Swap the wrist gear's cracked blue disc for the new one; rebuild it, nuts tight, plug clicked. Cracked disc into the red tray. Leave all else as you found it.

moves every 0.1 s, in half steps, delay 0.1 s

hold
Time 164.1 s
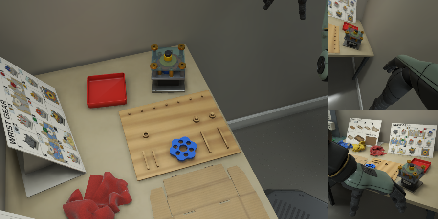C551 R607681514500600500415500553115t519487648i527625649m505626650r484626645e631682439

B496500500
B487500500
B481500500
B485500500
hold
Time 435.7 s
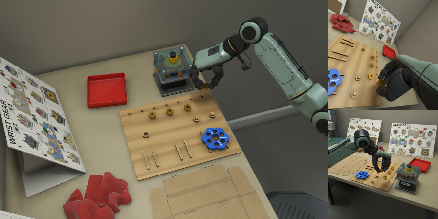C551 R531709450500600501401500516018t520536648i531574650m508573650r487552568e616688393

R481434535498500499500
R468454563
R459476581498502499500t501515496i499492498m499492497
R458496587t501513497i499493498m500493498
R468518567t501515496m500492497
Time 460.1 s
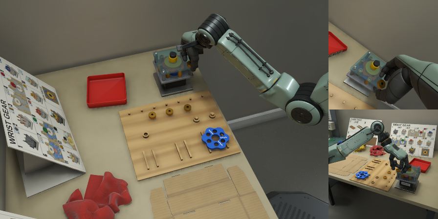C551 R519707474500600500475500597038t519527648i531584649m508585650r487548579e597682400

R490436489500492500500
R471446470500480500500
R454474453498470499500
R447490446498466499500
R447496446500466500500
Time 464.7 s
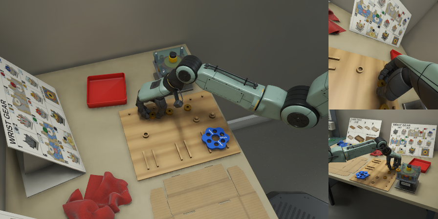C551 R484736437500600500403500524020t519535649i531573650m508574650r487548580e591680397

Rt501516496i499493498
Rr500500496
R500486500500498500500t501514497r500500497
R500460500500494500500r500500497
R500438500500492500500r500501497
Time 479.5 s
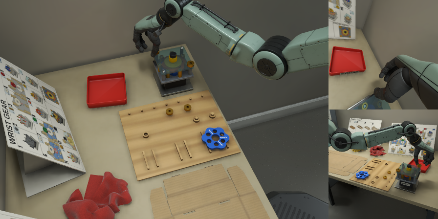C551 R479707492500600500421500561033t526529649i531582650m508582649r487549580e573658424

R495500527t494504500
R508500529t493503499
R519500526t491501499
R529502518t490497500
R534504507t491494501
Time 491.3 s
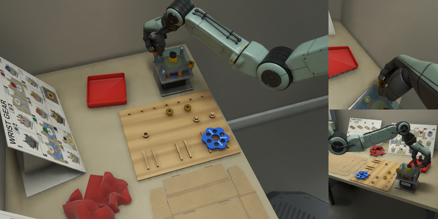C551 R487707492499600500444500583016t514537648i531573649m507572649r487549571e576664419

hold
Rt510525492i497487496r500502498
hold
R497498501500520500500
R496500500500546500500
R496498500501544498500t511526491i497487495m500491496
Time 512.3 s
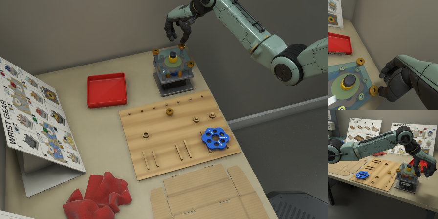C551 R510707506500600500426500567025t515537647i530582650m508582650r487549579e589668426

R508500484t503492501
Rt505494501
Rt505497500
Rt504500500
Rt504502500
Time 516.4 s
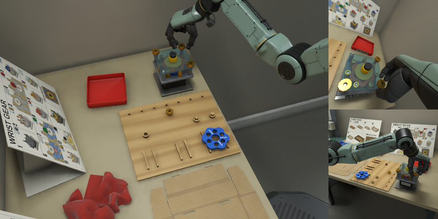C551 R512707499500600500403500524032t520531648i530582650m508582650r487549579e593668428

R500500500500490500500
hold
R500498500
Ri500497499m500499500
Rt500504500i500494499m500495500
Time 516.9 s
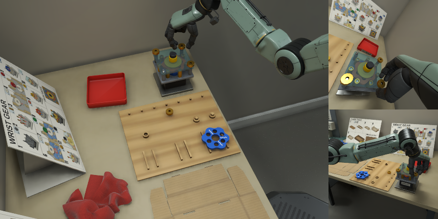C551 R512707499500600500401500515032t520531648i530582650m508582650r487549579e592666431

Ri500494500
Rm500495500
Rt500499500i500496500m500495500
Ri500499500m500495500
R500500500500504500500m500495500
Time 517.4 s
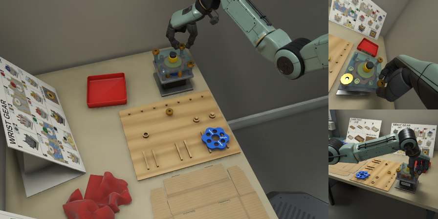C551 R512707499500600500401500515023t520533649i531576650m508575650r487549579e592666431

R500500500500526500500t500504499i500497499m500499499
R500500500500550500500t501514497i499493498m499495497r500500497
R501500498500558500500t502520495i499490497m499492496
R501500498500560500500t503521494i499490497m499491496r500500496
R498500499500558500500t504522493i498488496r500500497
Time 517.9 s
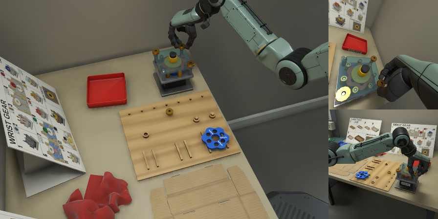C551 R512707499500600500413500550018t518536648i531574650m508572649r487549577e593670425

R498500499500558500500t505523493m500491496r500500497
R498500499501558498500r500500497
R497500501503558499500r500501497
R497500501503560499500
R500500500501562498500t509523493r500501497
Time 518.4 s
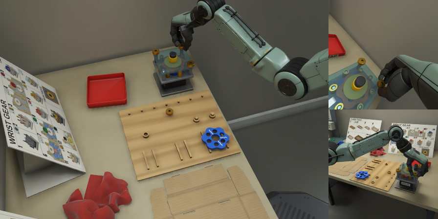C551 R512707499499600500452500588017t515536648i531572649m508572649r487549572e591673418

R499500502501562498500
R499500502501558498500r500501497
R502498501501536498500
R502498501500514500500t511523493m499488496r500501498
hold
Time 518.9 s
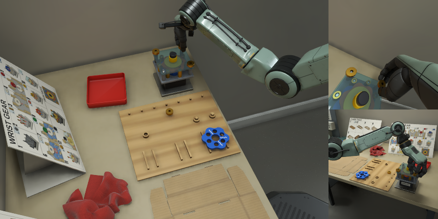C551 R512707499500600500495500600017t514536648i531571649m509574649r487551568e583670416

Rt513523492m499488495r500501499
hold
hold
R502500501500530500500
R502500501500554500500
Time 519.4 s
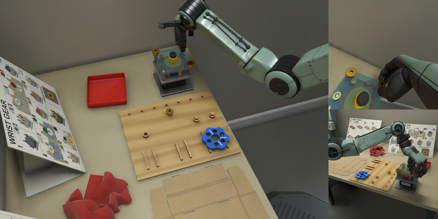C551 R512707499499600500498500600017t516536648i531571649m509573649r487552567e583670416

R502500501501540498500t513524493
R500498500500516500500
Rt513524492i497489496m499492496
hold
hold
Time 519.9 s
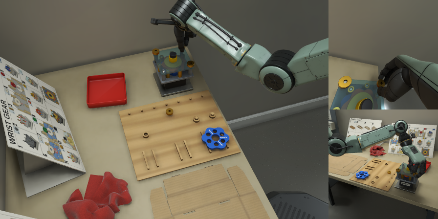C551 R513707499500600500522500598017t517536648i530573649m508570648r487552567e578666417

Rt507512497i499494498m500496499
Rt500499500i501500500m501500500
Rm500501500
Ri500501500m500501500
Rt501500500m500501500
Ri500502500m500501500
R497500501t502496500i500505500m500506500r500500501
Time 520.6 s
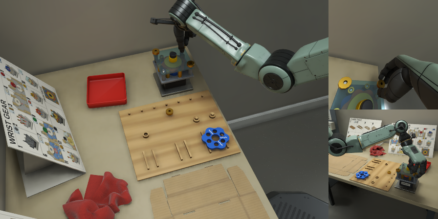C551 R512707499500600500523500597021t516533648i531575650m508572649r487552567e578665417

Rt503492500i500509500m500513500r500498506
Rt504492500m500514500
Rt502497500m500507501r500499506
Rt501501500i500502500r500499506
Rr500499506
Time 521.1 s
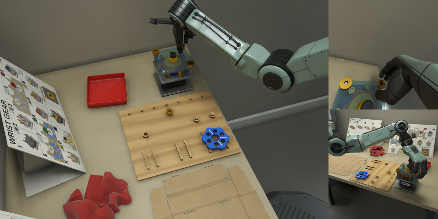C551 R512707499500600500522500598040t520525648i531584650m508586649r487550573e577665417

hold
Rm500499500r500499502
hold
Rr500500501
hold
R499482497500496500500
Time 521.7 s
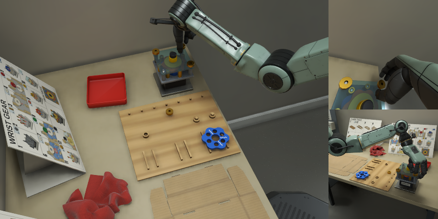C551 R512707499500600500522500598038t520527648i531584650m508585649r487548580e577665417

R498450492500492500500
R495440481500484500500
R492460464498474499500
R491484454498466499500
R490496451500464500500
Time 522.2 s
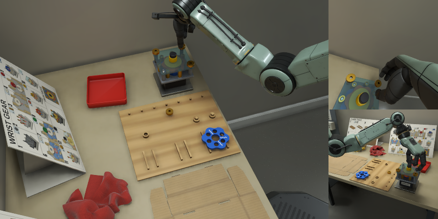C551 R511697493500600500506500600038t520527648i531584650m508585649r487549580e578667416

R490500451500464500500
R489500453500464500500
R489500453500466500500
R490500451498466499500
R489500453498464499500
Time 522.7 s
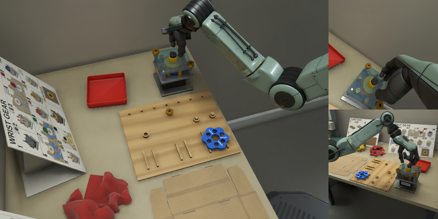C551 R508696480500600501472499596038t520527648i531584650m508585649r487549580e585674408

R491500454499464502500
R491500454499466502500
R490502451498466499500
R490500451498464499500
R491500454499464502500
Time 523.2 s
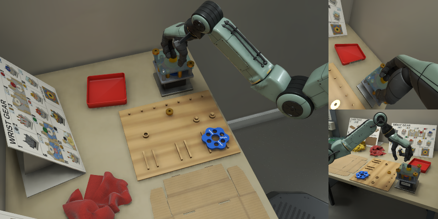C551 R505696467500600500441500581038t520527648i531584650m508585649r487549580e590678404

R489500453499466502500
R489500453498466499500
R491500454498464499500
R489500453499464502500
R491504454499466502500
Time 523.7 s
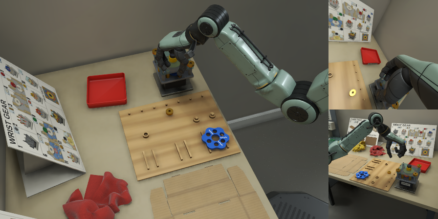C551 R502696454500600501417500556038t520527648i531584650m508585649r487549580e593680401

R491508457498466499500
R493516462498464499500
R493528470499464502500
R497546479499466502500
R499562490498466499500
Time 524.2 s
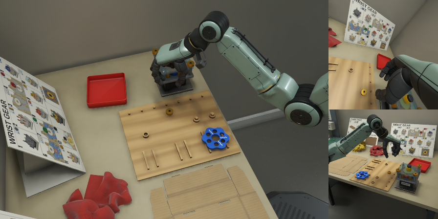C551 R500701443500600501403500525038t520527648i531584650m508585649r487549580e596682399

R499574497498466499500
R500578500499466502500
R500576500499468502500
R502572501500470500500
R502554501500476500500
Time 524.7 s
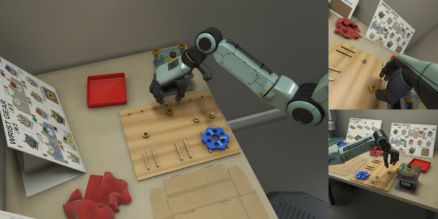C551 R499722442500600500400500493038t520527648i531584650m508584649r487549580e598682400

R500532500499486502500
R500514500
hold
R500500500500500500500
hold
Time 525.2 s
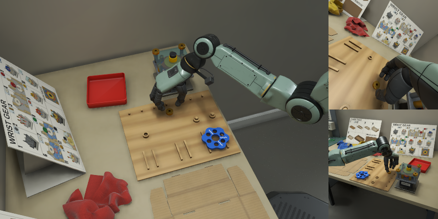C551 R500728442500600500401500484038t520527648i531584650m508584649r487549580e598682402

hold
hold
hold
R502500501
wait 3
R499518494
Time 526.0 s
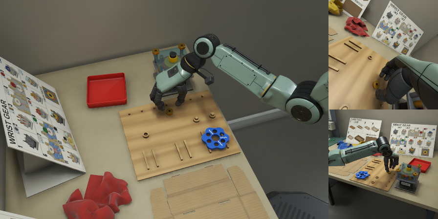C551 R500728442500600500401500484038t520527648i531584650m508584649r487549580e597682402

R499536490
R500536493
R499524497
R501512498
hold
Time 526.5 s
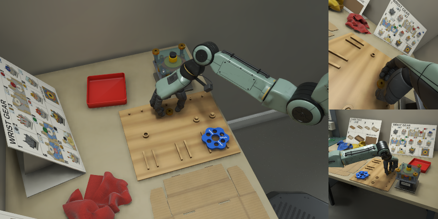C551 R499735441500600500401500484038t520527648i531584650m508584649r487549580e598682401

hold
R500500500i500499500m500499500
Rt500504500i500496500m500496500
hold
Ri500496500m500496500
Rt500503500i500496500m500496500
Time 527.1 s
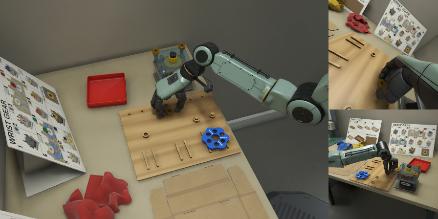C551 R499735441500600500401500484031t520530648i531581650m508581649r487549580e598682401

Ri500496500m500496500
Rt500503500i500496500m500496500
Rt499503500i500496500m500496500
Ri500496500m500496500
Rt500503500i500501500m500496500
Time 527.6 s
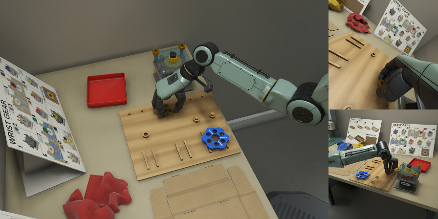C551 R499735441500600500401500484022t520534648i531576650m508575650r487549580e598682401

Rt500499500i499500500m501500500
Rt501506499i499496499m500498499r500500499
Rt501512497i499493498m500495497r500500496
Rt501511497m499495498
Rt501512497m500495498r500500496
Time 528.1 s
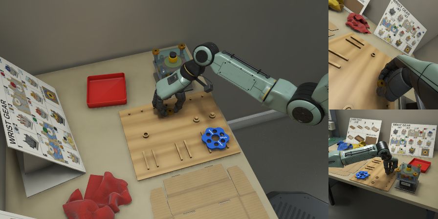C551 R499735441500600500401500484020t520535648i531575650m508573649r487549577e598682401

R500494500t501512497i499494498r500500497
R500472500500496500500t501513497i499493498m500494498r500500497
R500444500500490500500r500500497
R500426500500488500500t501514496i499492498r500501497
R499418502500486500500t501515496m500493498r500501497
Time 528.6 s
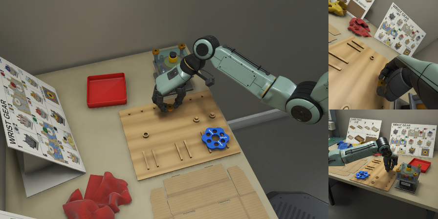C551 R500727441500600500402500479019t520536648i531575650m508573649r487549572e597682402

R499414502500486500500t501517495i498491497m500492497r500501497
R499414502500486500500r500501497
R499414506498484499500t501518495i498490497m499491496
R498418515499480497500r500501498
R491436541499474497500
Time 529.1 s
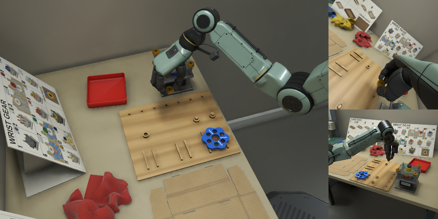C551 R499704442499600500406499465018t520536648i530574650m508572649r487551568e592678407

R485458566498468499500
R483478577498468499500
R485492573500472500500
R488504565500474500500
R492522551500480500500
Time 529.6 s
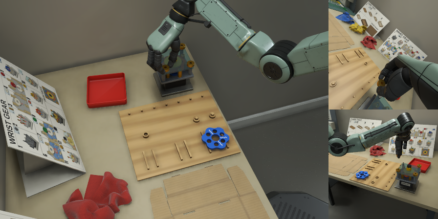C551 R496697459500600500420500441018t520536648i531574650m508572649r487551567e579663424

R493532538502486501500
R495526523502492501500
R497514512502496501500
hold
hold
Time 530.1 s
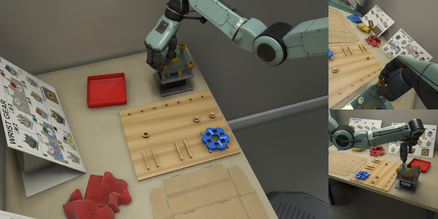C551 R494703467500600500426500432018t520536648i531574650m508572649r487551567e575653432

hold
hold
R498508499
R498516496
R498518496
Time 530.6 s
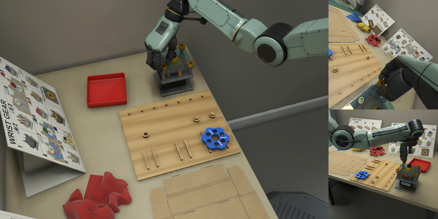C551 R494704467500600500426500433018t520536648i531574650m508572649r487551567e575654432

R498512499
R500506500
Rt500518494m500493497r500501500
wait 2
R500502500500506500500
R500502500500516500500
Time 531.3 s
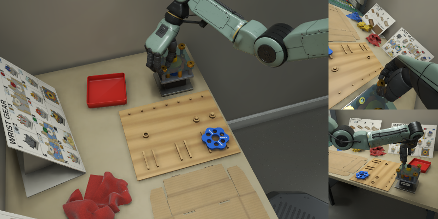C551 R494706467500600500426500433018t520536648i531574650m508572649r487552567e575654432

R500502500500532500500
R500502500500550500500
R500502500500562500500
R500502500500568500500
R500502500500572500500
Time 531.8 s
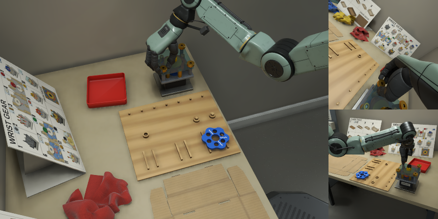C551 R494706467500600500407500463018t519536648i531574650m508572649r487552567e582664425

R500502500500570500500
R500502500502568501500
R500502500503568499500
R498502499501566498500
R498502499500560500500
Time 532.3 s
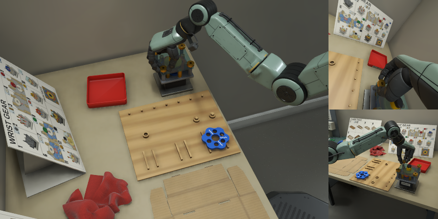C551 R494706467500600500404500528018t519536648i531574650m508573649r487552567e588674412

R500502500502536501500
hold
R500502500501502498500
hold
Rt502514497i499493499m500494498
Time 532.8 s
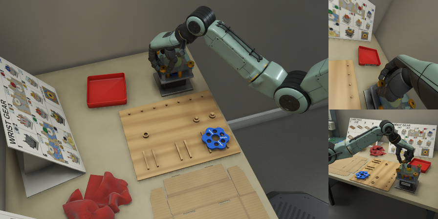C551 R494706467500600500416500554018t518536648i531573650m508573649r487552567e589676407

Rt501505499i500498499m500498499
Rt500499500i500501500m500501500
hold
Rt500499500i500501500m500501500
Ri500501500m500501500
Rt500497500i500503500m500503500
Rt500496500i499505500m500505500
Ri500504500m500504500r500500501
Rt500499500i500503500m500504500r500498505
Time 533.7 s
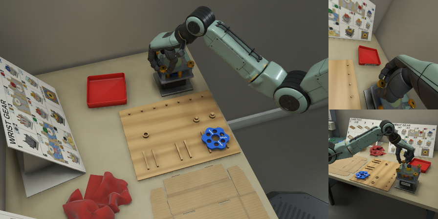C551 R494706467500600500416500554027t518531648i531578650m508577649r487552567e589676407

Rt501501500m500503500r500499506
Ri500501500r500499506
R496500500r500499506
R482498496r500499505
R469496493r500498505
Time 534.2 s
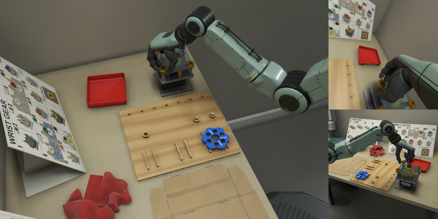C551 R494706467500600500416500554031t519531648i531581650m508582650r487550575e589676407

R467496501t501501500
R470498510
R475500517t500507499
R481500523t498509499
R493500531t496510499
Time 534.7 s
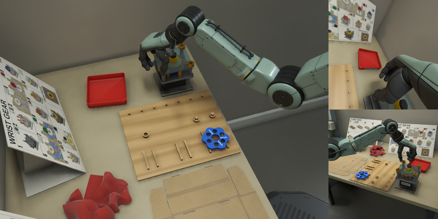C551 R486706467500600500416500554038t523524649i531581650m508582650r487548580e583672409

R503500533t494507499
R516500531t490506499
R525500525500500500500t489501499
R530502512t491496500
R530504497t494493501
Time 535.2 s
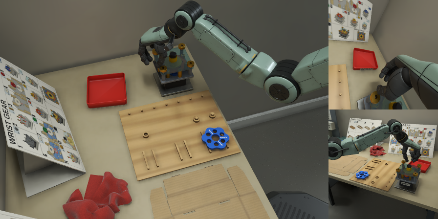C551 R487705474500600500416500554023t520539647i531581650m508582650r487548580e582671413

R525502487t498492501
R517500480t501492502
R508502476t503493501
R498500473t506495501
R488500474t507498501
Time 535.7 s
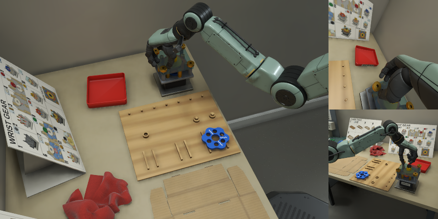C551 R493706471500600500416500554033t512530648i531581650m508582650r487548580e587674410

R478500479t508501501
R473500490t507504500
R473500502t505507499
R475500513t502509499
R480498521t500510499
